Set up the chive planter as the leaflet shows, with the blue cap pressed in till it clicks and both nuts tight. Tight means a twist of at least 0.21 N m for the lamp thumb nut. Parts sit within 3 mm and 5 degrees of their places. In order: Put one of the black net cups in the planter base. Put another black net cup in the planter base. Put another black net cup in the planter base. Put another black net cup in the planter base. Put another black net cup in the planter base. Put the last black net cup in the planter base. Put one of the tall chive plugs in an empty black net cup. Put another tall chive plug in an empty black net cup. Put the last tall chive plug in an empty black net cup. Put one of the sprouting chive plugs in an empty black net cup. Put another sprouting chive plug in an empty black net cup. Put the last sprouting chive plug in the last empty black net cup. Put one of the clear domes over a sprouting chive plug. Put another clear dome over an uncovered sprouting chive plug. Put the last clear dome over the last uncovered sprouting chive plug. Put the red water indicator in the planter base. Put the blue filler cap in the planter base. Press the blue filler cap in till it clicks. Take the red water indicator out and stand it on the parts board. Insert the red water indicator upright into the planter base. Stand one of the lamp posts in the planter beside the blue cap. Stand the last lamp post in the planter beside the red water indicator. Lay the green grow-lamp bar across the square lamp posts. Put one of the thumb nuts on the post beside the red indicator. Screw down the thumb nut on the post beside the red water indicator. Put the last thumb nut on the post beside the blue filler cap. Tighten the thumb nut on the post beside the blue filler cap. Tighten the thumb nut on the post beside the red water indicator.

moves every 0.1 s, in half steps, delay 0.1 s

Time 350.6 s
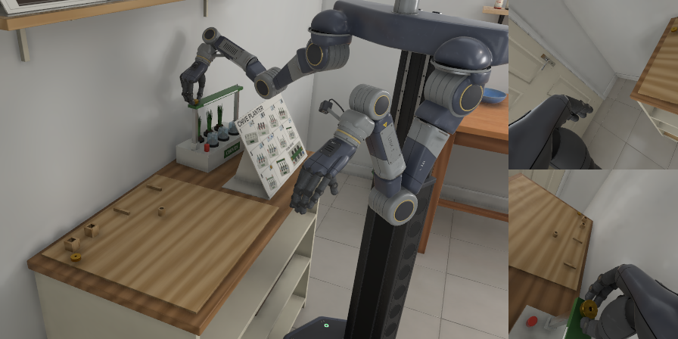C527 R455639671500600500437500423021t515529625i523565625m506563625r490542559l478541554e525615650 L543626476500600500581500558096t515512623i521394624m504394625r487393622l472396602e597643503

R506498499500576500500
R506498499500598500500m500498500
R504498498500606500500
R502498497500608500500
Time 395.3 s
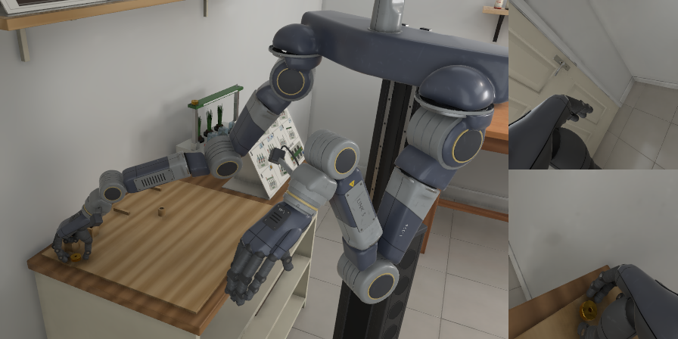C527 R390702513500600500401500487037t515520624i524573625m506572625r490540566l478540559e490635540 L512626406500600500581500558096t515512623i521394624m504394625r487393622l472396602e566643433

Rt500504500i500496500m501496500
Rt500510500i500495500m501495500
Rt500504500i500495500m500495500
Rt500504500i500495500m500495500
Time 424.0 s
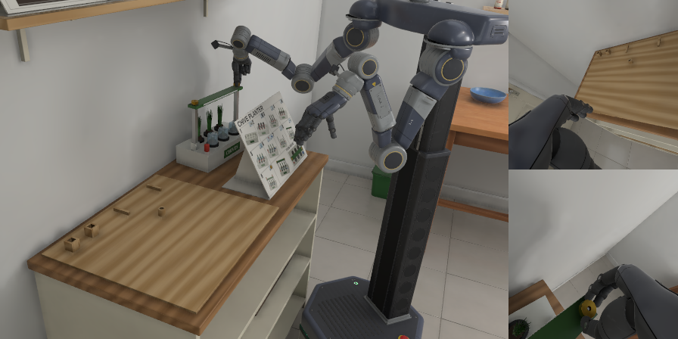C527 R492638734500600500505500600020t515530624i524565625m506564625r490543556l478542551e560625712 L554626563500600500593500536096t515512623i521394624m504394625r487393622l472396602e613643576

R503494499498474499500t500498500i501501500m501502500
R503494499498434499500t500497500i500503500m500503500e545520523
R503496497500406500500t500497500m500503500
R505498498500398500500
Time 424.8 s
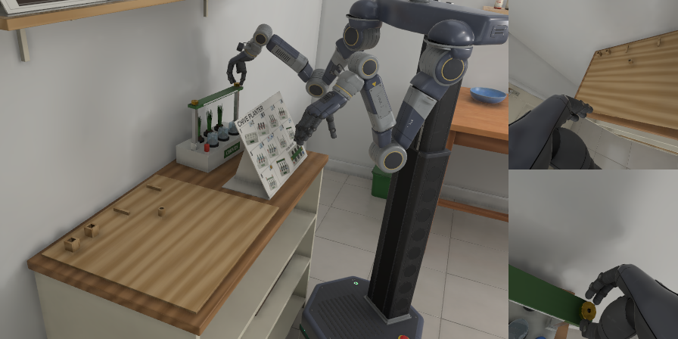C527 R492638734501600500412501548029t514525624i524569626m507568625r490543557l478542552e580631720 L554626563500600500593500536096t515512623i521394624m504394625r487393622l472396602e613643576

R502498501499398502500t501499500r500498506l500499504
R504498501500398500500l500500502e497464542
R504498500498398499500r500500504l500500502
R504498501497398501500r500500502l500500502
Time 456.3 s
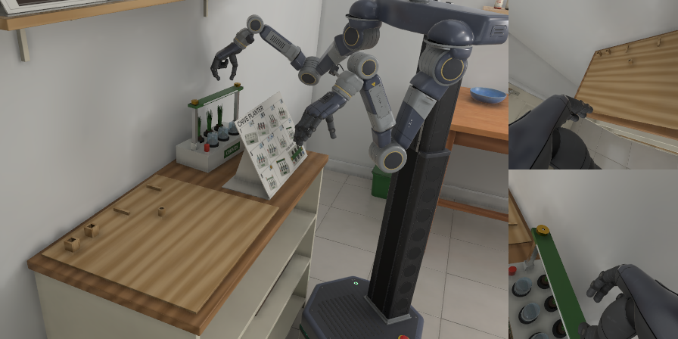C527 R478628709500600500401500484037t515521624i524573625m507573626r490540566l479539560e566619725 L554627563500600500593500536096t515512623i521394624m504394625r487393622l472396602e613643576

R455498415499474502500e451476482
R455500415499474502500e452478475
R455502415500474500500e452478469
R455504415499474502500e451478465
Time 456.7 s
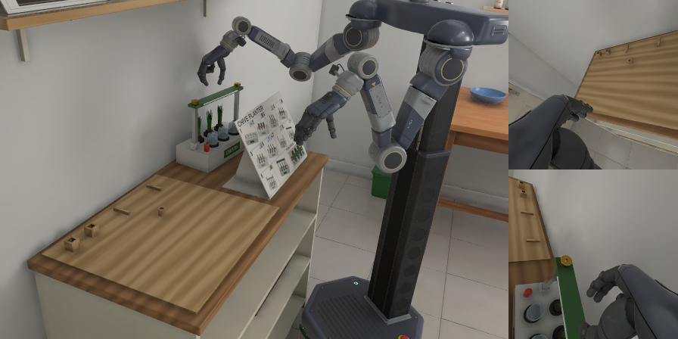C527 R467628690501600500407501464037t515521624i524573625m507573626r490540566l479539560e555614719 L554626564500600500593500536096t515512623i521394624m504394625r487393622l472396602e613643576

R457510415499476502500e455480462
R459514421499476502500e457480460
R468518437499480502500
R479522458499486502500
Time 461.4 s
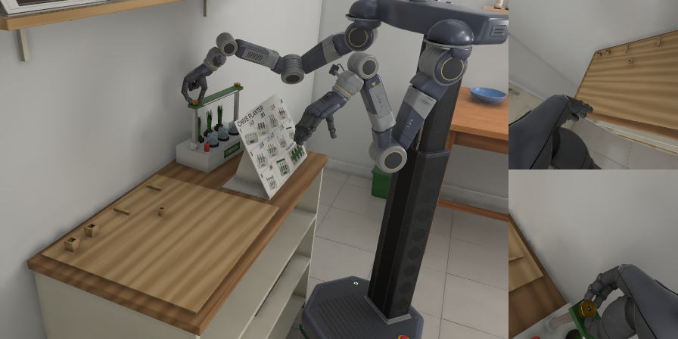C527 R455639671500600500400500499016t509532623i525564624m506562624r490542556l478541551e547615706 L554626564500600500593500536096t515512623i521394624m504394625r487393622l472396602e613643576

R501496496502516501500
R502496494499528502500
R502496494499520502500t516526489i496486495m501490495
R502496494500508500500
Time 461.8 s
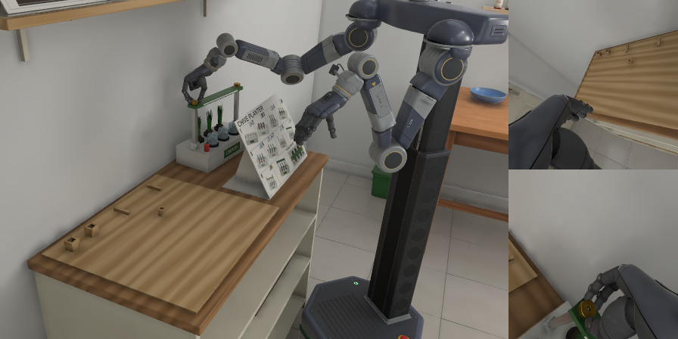C527 R455639672499600500401499512014t509532623i524564625m505558623r490543556l478541551e546615704 L554626564500600500593500536096t515512623i521394624m504394625r487393622l472396602e613643576

R502496494t518526489m500492496
Rt513525490i498485495m500498500
hold
Rt509519493i499487496m500502501
Rt503506498i500495499m500500499
Rt500499500i500501500
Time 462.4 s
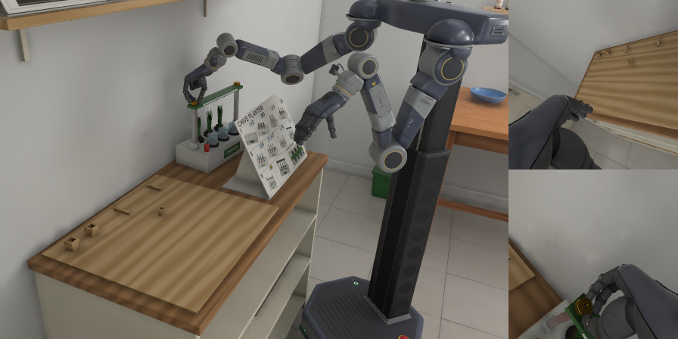C527 R455639672500600500401500513011t514533623i523565625m506552621r490543556l478541551e546615704 L554626564500600500593500536096t515512623i521394624m504394625r487393622l472396602e613643576

Rt501498500i499502500m500502500
Rt501498500i499504500m500504501
Rt502497500i500504500m500506501
Rt502492500i501505500m500517504r500500503l500500503
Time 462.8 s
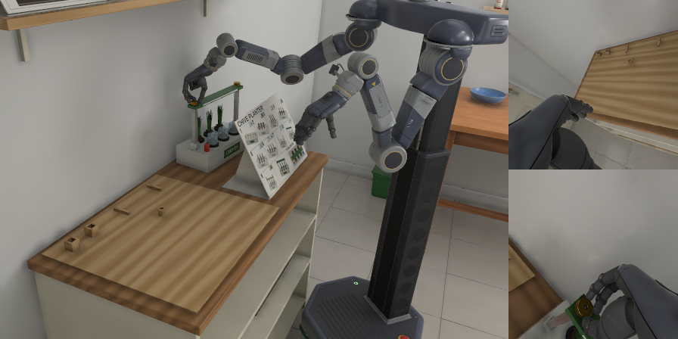C527 R455639672500600500401500514016t513530623i522568625m505552619r490543556l478541551e546615704 L554626564500600500593500536096t515512623i521394624m504394625r487393622l472396602e613643576

Rt503492501i501502500m501522506r500499504l500499503
Rt503493501r500498507l501498506
Rt501498501m501505502r500499504
Rm500499500r500501504l500500503
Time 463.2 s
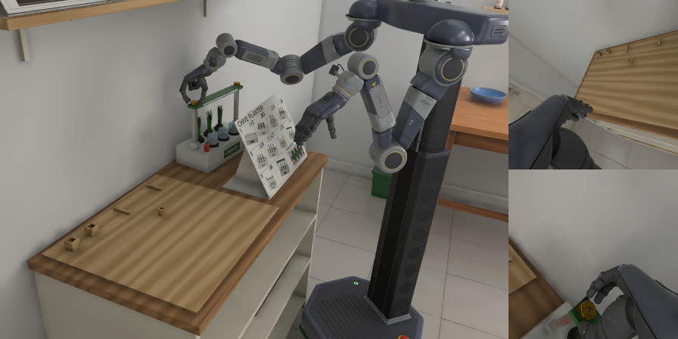C527 R454639670500600500401500513037t516521624i523571625m506574625r490541561l479540556e546615704 L554627563500600500593500536096t515512623i521394624m504394625r487393622l472396602e613643576

Rt499502500r500500502l500500502
R504496500m500499500r500500502l500500502
R503494499
R503492499r500499501
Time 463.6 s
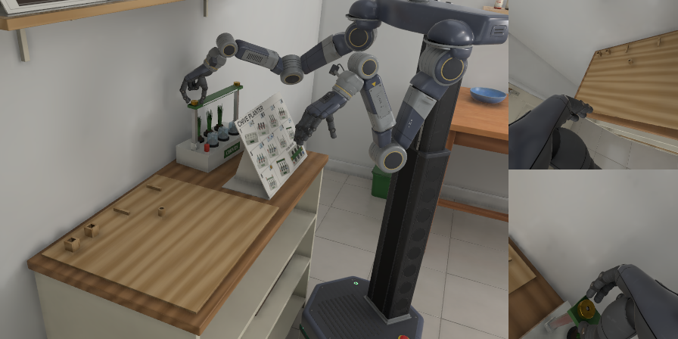C527 R455639671500600500401500513034t515522624i523571625m506572625r490541564l479539559e546614704 L554626564500600500593500536096t515512623i521394624m504394625r487393622l472396602e613643576

Rr500499501
hold
hold
R503498497500486500500
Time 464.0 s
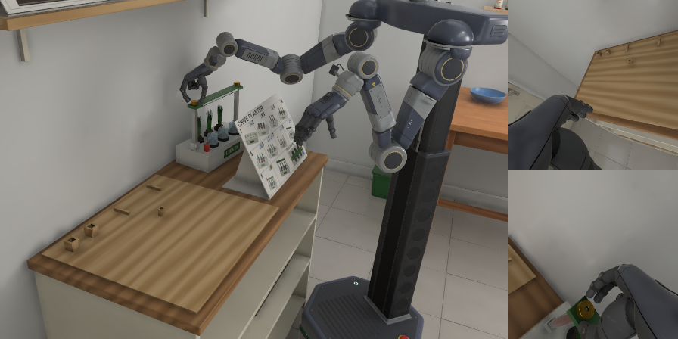C527 R455638671500600500401500513034t515522624i523571625m506572625r490540566l479540559e546614704 L554627563500600500593500536096t515512623i521394624m504394625r487393622l472396602e613643576

R502498494500472500500
R502498494500468500500
R502498494499470502500
R501498496499482502500
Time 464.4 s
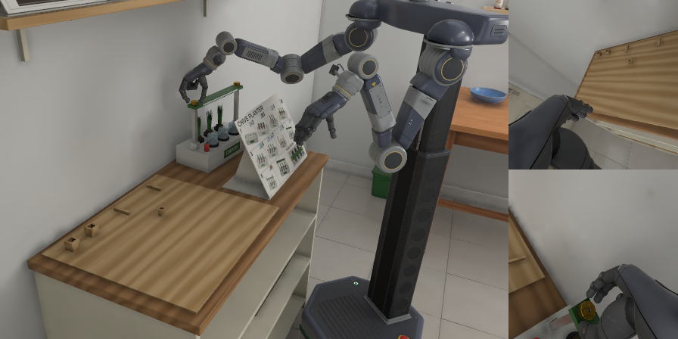C527 R455638670500600500400500491034t515522624i523571625m506572625r490540566l479540559e547614706 L554626564500600500593500536096t515512623i521394624m504394625r487393622l472396602e613643576

R503498499500494500500
hold
hold
R503502499t500505500i500496500m500495500
R503504499
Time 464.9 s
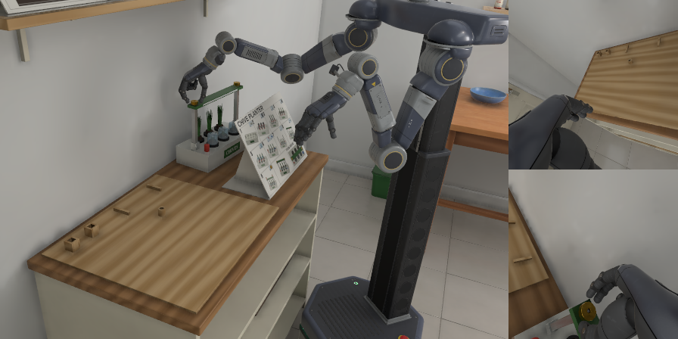C527 R454638670500600500401500488034t515522624i523571625m506571625r490540566l479540559e547614706 L554626563500600500593500536096t515512623i521394624m504394625r487393622l472396602e613643576

Rm500495500
R504500500t500499500i500496500m500495500
Rm500495500
Ri500496500m500495500
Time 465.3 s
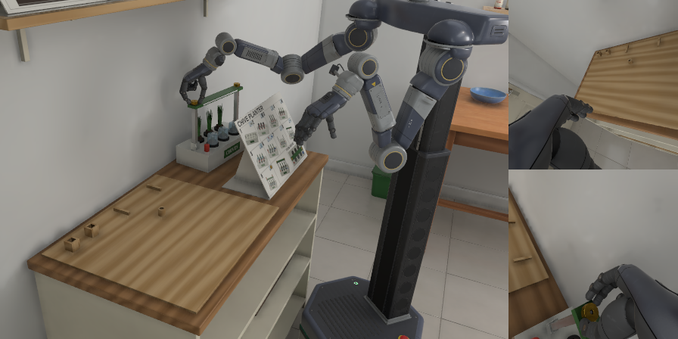C527 R455639670500600500401500488025t515525624i523566625m506565625r490540566l479540559e547615706 L554626564500600500593500536096t515512623i521394624m504394625r487393622l472396602e613643576

R503498499i500496500m500499500
Ri500496500
Ri500496500m500501500
Ri500496500
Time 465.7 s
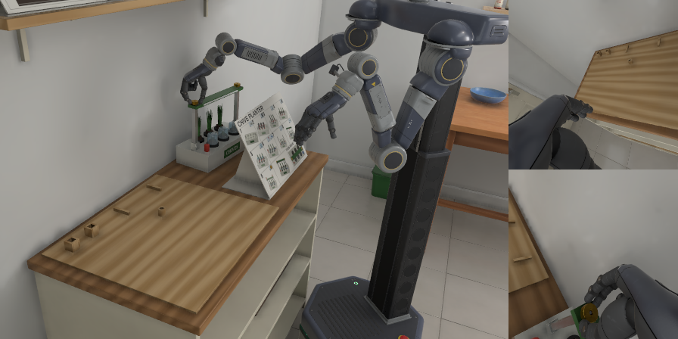C527 R454639670500600500401500488023t515524624i523561625m506563626r490540566l479540559e547615706 L554627563500600500593500536096t515512623i521394624m504394625r487393622l472396602e613643576

R503498499500508500500i500496500
R503498499500518500500t500506499i500499499m500497499e494494498
R505498498500532500500t501514497i499496498m500493497r500500498l500500498
R504498500500546500500t501515497i499495498r500500497
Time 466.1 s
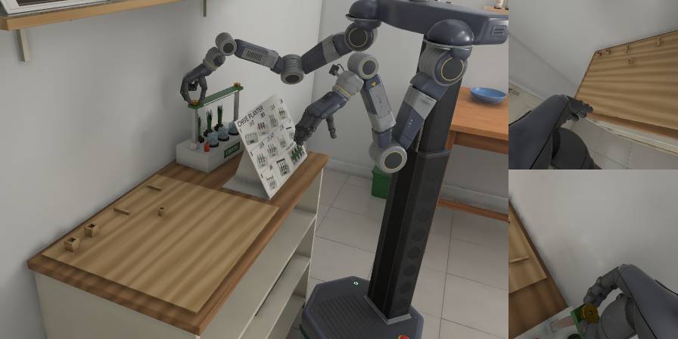C527 R454639670500600500400500498021t515526624i524559625m506563625r490540566l479540559e546614705 L554627563500600500593500536096t515512623i521394624m504394625r487393622l472396602e613643576

R503498499500554500500t502515496i499493497m499491496l501500497
R503496499502552501500t504518495i498492497m499489495r500500497
R504496500502532501500t507520494i498492497m499487495r500500497l501501498
Rt509523492i498492497m499485493l500500498
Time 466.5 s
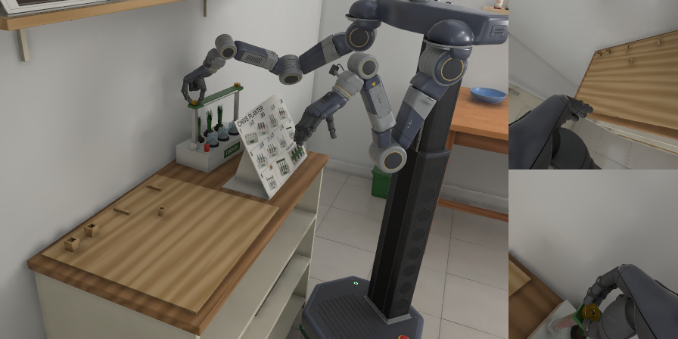C527 R454639669500600500406500534018t509528624i523557624m507564625r490540562l479540556e544614700 L554627563500600500593500536096t515512623i521394624m504394625r487393622l472396602e613643576

Rt511526491i498491497m498483493r500500497l500500498
Rt512527490i498490496m498482492l500500498
Rt509521494i499492497m498486494
Rt503507499i500497499m500495498r500500501l500500501
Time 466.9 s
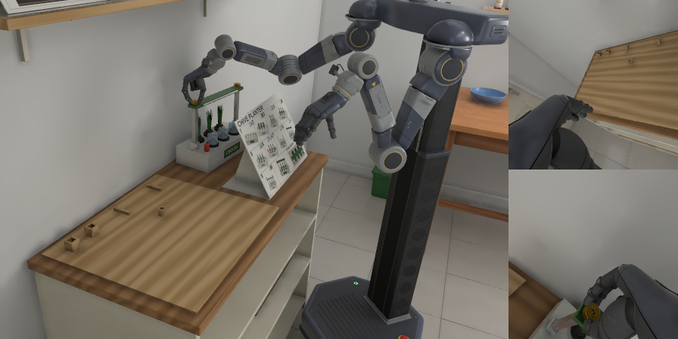C527 R454639669499600500406499535017t509528624i524556624m507565626r491540559l479540553e544614700 L554627563500600500593500536096t515512623i521394624m504394625r487393622l472396602e613643576

Rt500499500i500501500m501501500
Rt500498500i499503500m501502500
Rt500497500i500504500m500503500
Rt500496500i500504500m500503500
Rt503494500i500512500m499507499r500500502l500500502
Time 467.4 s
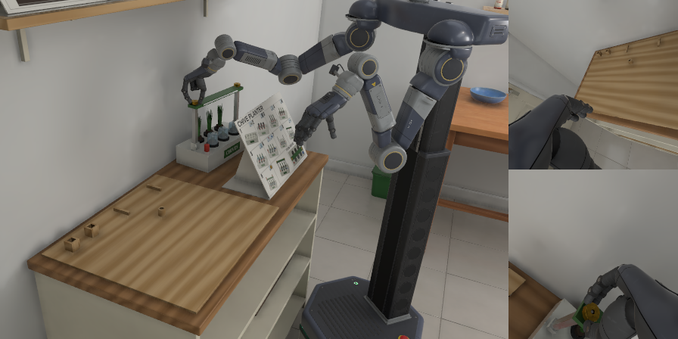C527 R454639670500600500407500536024t509525624i524561624m508568626r491540560l479540555e544614700 L554627563500600500593500536096t515512623i521394624m504394625r487393622l472396602e613643576

Rt504496500i500514500m499505499
Rt505498501
Ri500503501r500500502l500500502
hold
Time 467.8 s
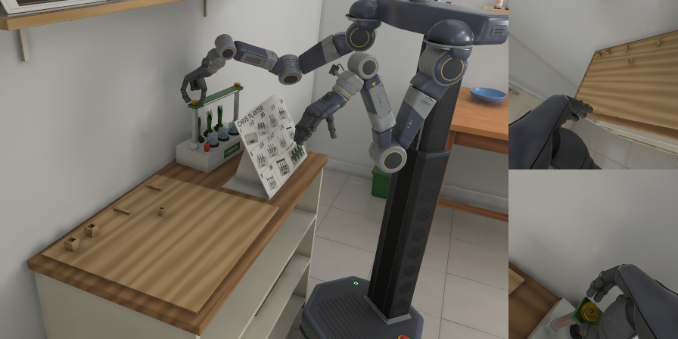C527 R455639670500600500407500536038t513521624i524575625m507573625r491540562l478540556e544614700 L554626564500600500593500536096t515512623i521394624m504394625r487393622l472396602e613643576

Rt501500500r500500502l500500502
R503496499i500499500r500500502
hold
R504496500r499500502l501499501
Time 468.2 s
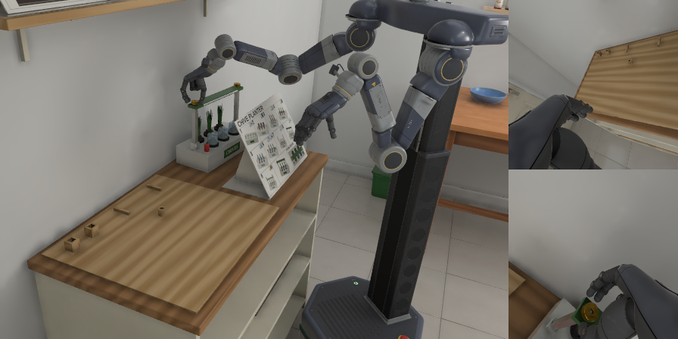C527 R454639670500600500407500536038t515521624i524573625m507573625r491540565l478540559e543613700 L554626563500600500593500536096t515512623i521394624m504394625r487393622l472396602e613643576

R504496500
hold
hold
R502496501500488500500
R503496503500474500500
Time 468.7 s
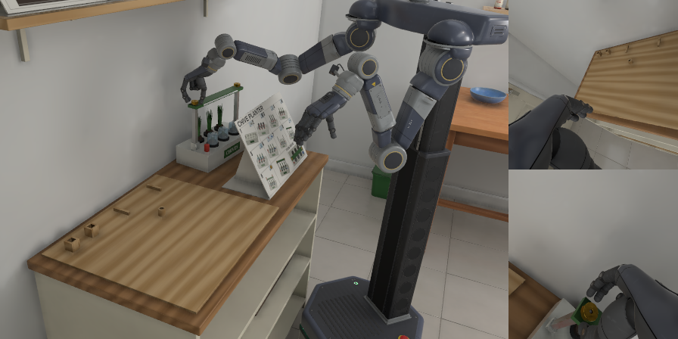C527 R455638670500600500406500534038t515521624i524573625m507573625r490540566l479539560e544614700 L554626563500600500593500536096t515512623i521394624m504394625r487393622l472396602e613643576

R507498505500470500500
R507498505500470500500
R503498503500470500500e507498520
R502500501500470500500
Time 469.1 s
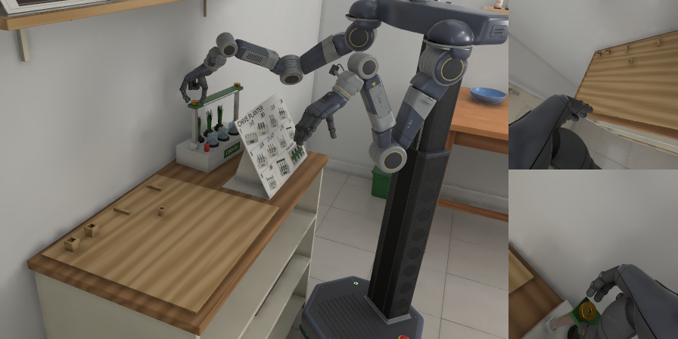C527 R455638671500600500401500512038t515521624i524573625m507573625r490540566l479539560e546614705 L554626564500600500593500536096t515512623i521394624m504394625r487393622l472396602e613643576

R503502499500470500500
R503502497497472501500
R504500500497482501500
R504500501500494500500
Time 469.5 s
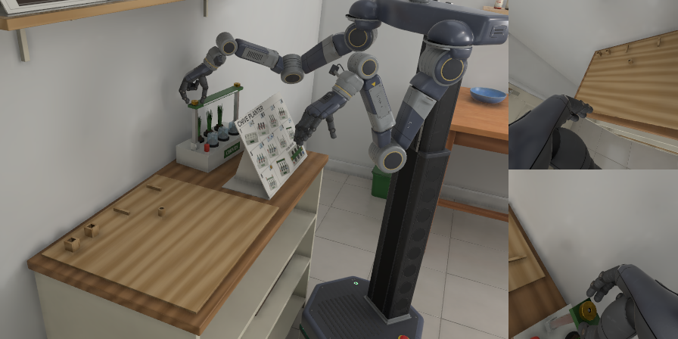C527 R455639671500600500400500491038t515521624i524573625m507573625r490540566l479539560e547615707 L554627563500600500593500536096t515512623i521394624m504394625r487393622l472396602e613643576

hold
R503498497
hold
hold
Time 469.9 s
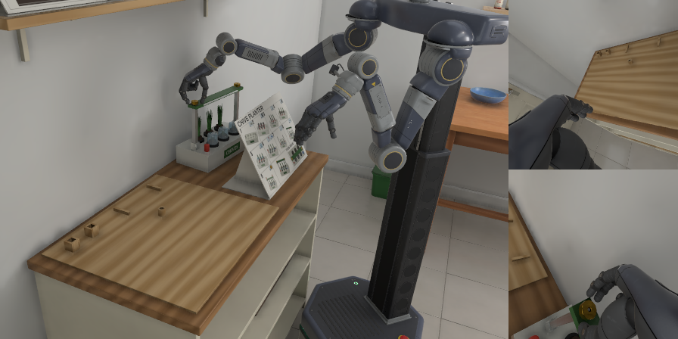C527 R455639671500600500401500490038t515521624i524573625m507573625r490540566l479539560e547615707 L554626564500600500593500536096t515512623i521394624m504394625r487393622l472396602e613643576

Rt507499500
hold
hold
hold
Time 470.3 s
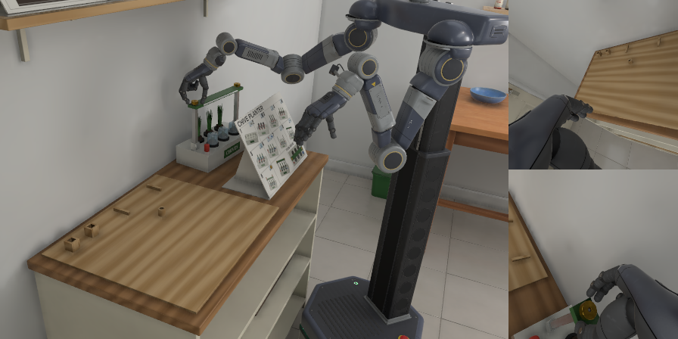C527 R455639671500600500401500490038t521520624i524573625m507573625r490540566l479539560e547615707 L554626563500600500593500536096t515512623i521394624m504394625r487393622l472396602e613643576

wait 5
R503498499500480500500
R503498499500462500500
R502496501500472500500
hold
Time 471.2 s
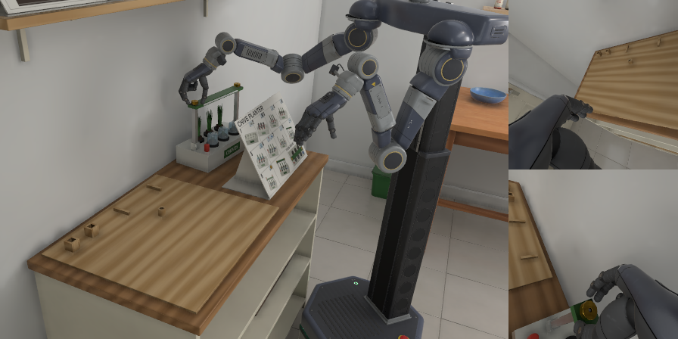C527 R455639671500600500404500473038t521520624i524573625m507573625r490540566l479539560e547614708 L554626563500600500593500536096t515512623i521394624m504394625r487393622l472396602e613643576

R504498500499498502500
hold
hold
Rt499507500i497493500m497493500
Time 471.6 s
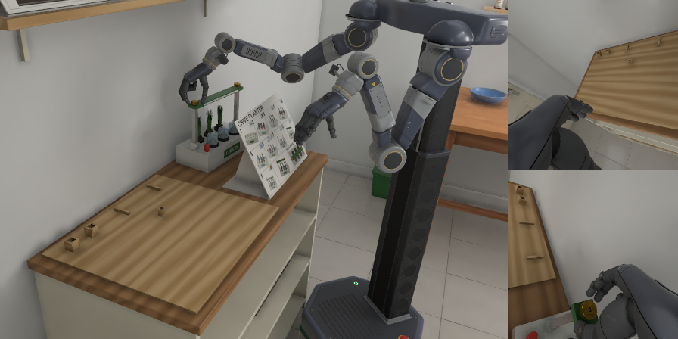C527 R455639671499600500404499471038t521520624i524573625m507573625r490540566l479539560e548614708 L554626563500600500593500536096t515512623i521394624m504394625r487393622l472396602e613643576

Rt498512501i499495501m497494502
Rt498512501i499494501m498494502
Rt499513500i500494500m499494501
Rt500516498i500494500m500493500
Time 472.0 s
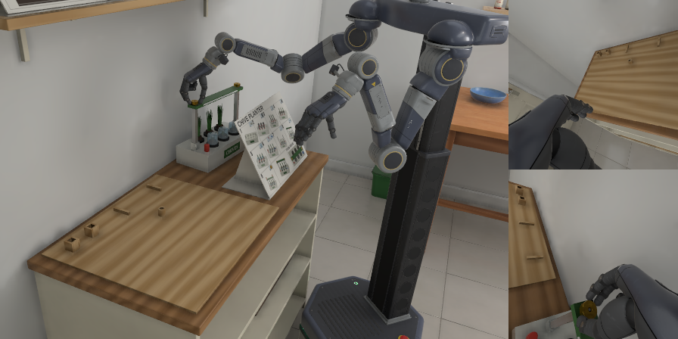C527 R455639671500600500404499471022t520530626i522567626m504567627r490540566l479539560e548614708 L554626564500600500593500536096t515512623i521394624m504394625r487393622l472396602e613643576

Rt500520495i500494500m500493499
Rt500524493m500493500
Ri499494500m501492499
Rt499523493i499494500
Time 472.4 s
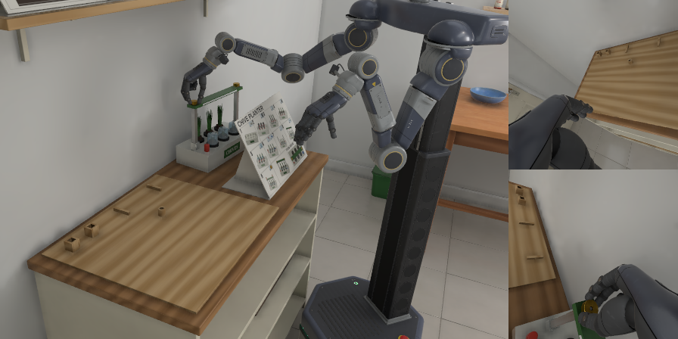C527 R455639671499600500404499471017t519534626i522567628m503566629r490540566l479539560e548614708 L554626564500600500593500536096t515512623i521394624m504394625r487393622l472396602e613643576

R501500498t501521493
Rt502520493i499491498
hold
R501500498501504498500
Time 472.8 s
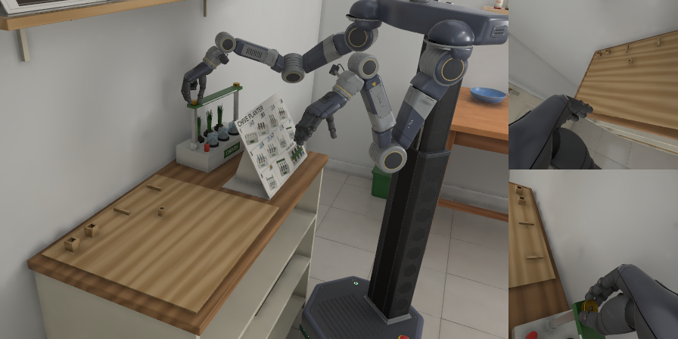C527 R455639671499600500404499471017t520534626i522567628m504566629r490540566l479539560e548614708 L554626564500600500593500536096t515512623i521394624m504394625r487393622l472396602e613643576

R501500498501524498500
R503500499500540500500
R503500499500530500500
hold
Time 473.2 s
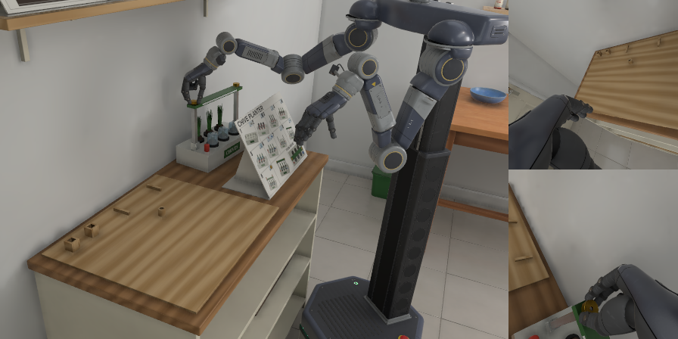C527 R455639671499600500400499490017t518534626i522566628m504567630r490540566l479539560e547615706 L554627563500600500593500536096t515512623i521394624m504394625r487393622l472396602e613643576

hold
R502500501
R502500501500506500500e497494501
R502500501500524500500e493494495
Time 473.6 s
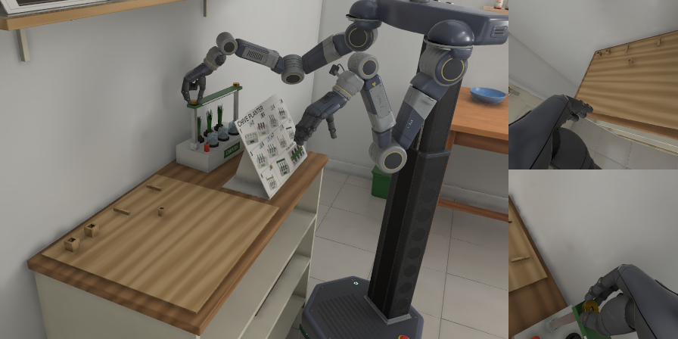C527 R455639671500600500400500492017t518534626i522566628m504567630r490540566l479539560e547615707 L554626563500600500593500536096t515512623i521394624m504394625r487393622l472396602e613643576

R502500501500542500500
R502500501500532500500
hold
hold
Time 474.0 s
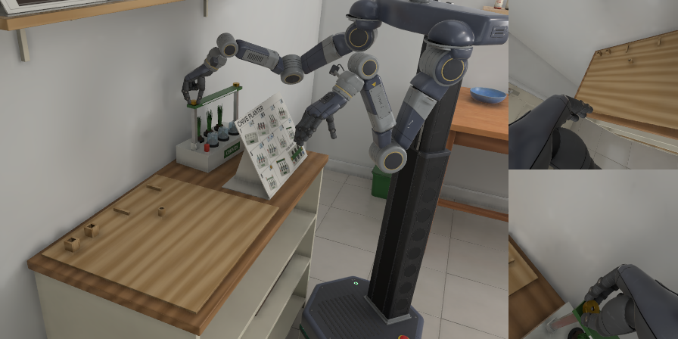C527 R455639670499600500401499512018t515534626i522565628m504569630r490540566l479539560e546615705 L554627563500600500593500536096t515512623i521394624m504394625r487393622l472396602e613643576

hold
R502500505501518498500
R502500505501530498500
R502500505500522500500t509508497
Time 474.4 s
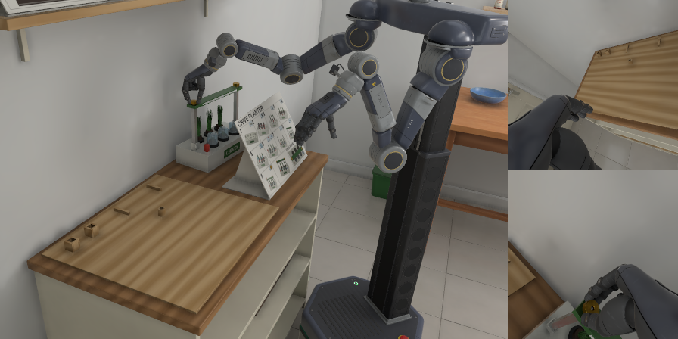C527 R455639670500600500402500522018t514534626i523565628m504570630r490540566l479539560e545614703 L554627563500600500593500536096t515512623i521394624m504394625r487393622l472396602e613643576

Rt511507497
Rt512509497
Rt507511496i499497499
Rt501515495m500492498
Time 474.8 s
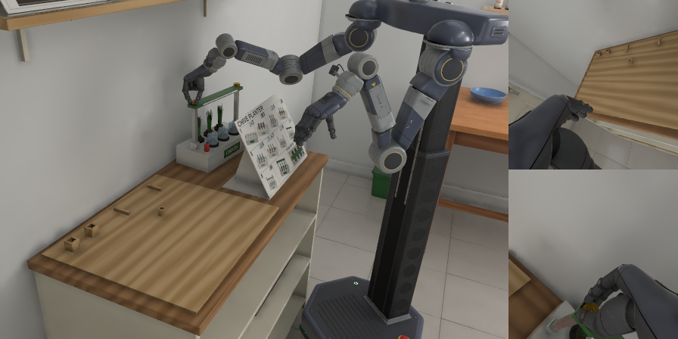C527 R454639670499600499403499525012t527537625i522561627m504566629r490540566l479539560e545614702 L554627563500600500593500536096t515512623i521394624m504394625r487393622l472396602e613643576

Rt501500498i500507500m500506500
Rt499487500m500508500
Rt496482503i500507500m500508501
Rt490477504i500508501m500508501
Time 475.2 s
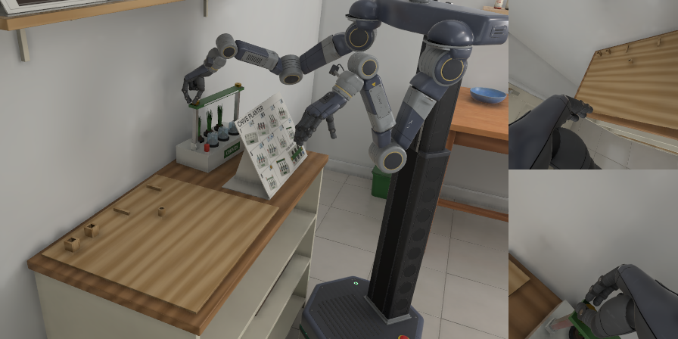C527 R454639671499600499403499526016t532538621i522568627m504571629r490540566l479539560e545614703 L554627563500600500593500536096t515512623i521394624m504394625r487393622l472396602e613643576

Rt484478503i500505501m500502501
Rt480479502m500499500
Rt479479501i501499500
Rt478479501
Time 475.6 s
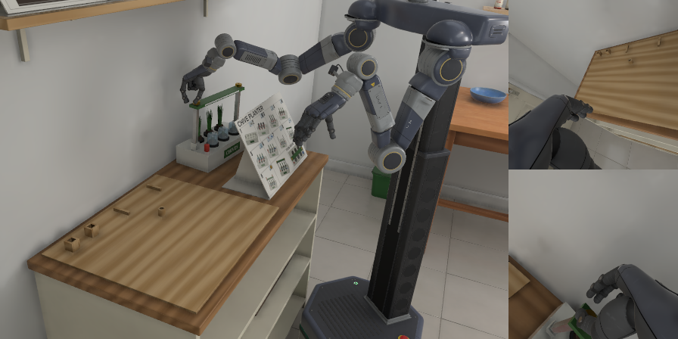C527 R453639669499600499403499526026t526532621i522573628m504572630r490540566l479539560e545614702 L553627563500600500593500536096t515512623i521394624m504394625r487393622l472396602e613643576

Rt479480500i500499500m500499500
Rt496488500i499500499m500500499
R501500498t510499502i499503499m500503498
Rt513504502i499505499m500505498
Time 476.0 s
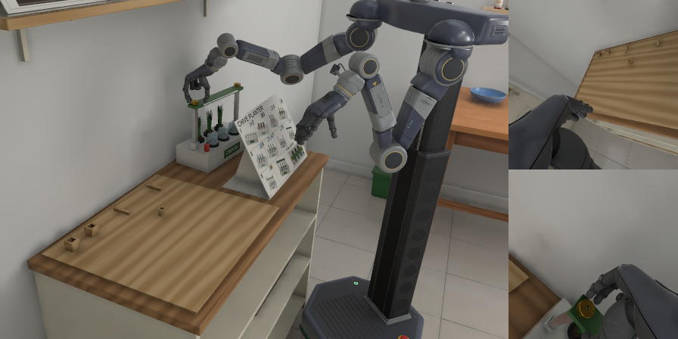C527 R455639672499600499403500526047t511510623i522572627m504572629r490540566l479539560e545614703 L554626564500600500593500536096t515512623i521394624m504394625r487393622l472396602e613643576

Rt510507501i499503499m500504498
Rt505505501m500501498
Ri500499499
Ri500500499
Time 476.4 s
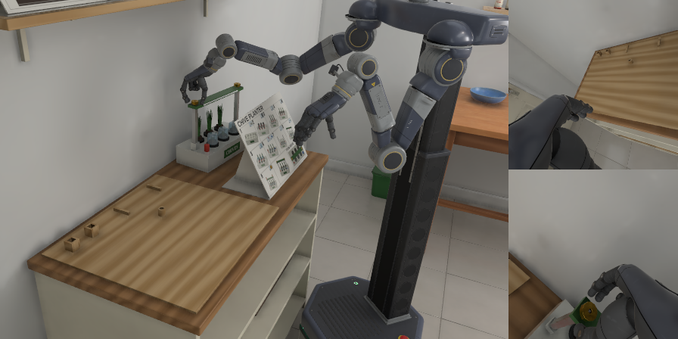C527 R455639671500600500403500526043t521517625i521575626m504575626r490540566l479539560e545614703 L554627563500600500593500536096t515512623i521394624m504394625r487393622l472396602e613643576

Rm500500499
R504498500
hold
hold
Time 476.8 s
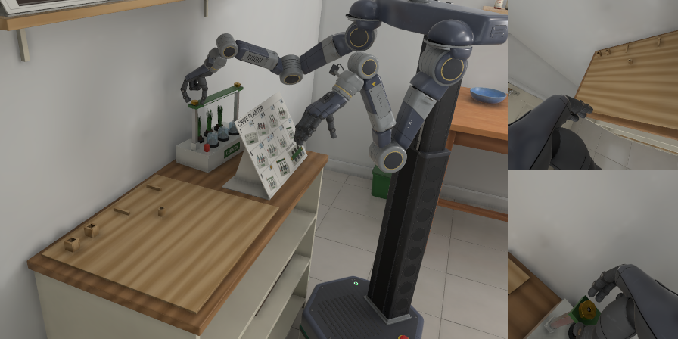C527 R455639671500600500403500526043t521517625i521575625m504575625r490540566l479539560e545614703 L554627564500600500593500536096t515512623i521394624m504394625r487393622l472396602e613643576

hold
R503476499t494492499i503509500m502509500
R507454498
R521444495500494500500
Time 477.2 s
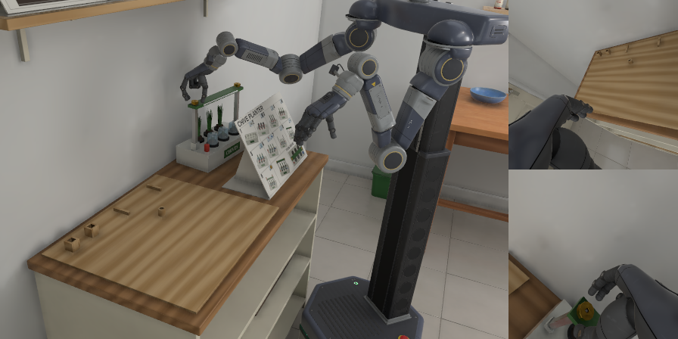C527 R455634671499600500403499526055t516512624i523582625m505582625r490540566l479539560e544613703 L554626564500600500593500536096t515512623i521394624m504394625r487393622l472396602e613643576

R539444493501490498500
R564448488500486500500t500499500e510498523
R588454482500482500500
R603466483501480498500
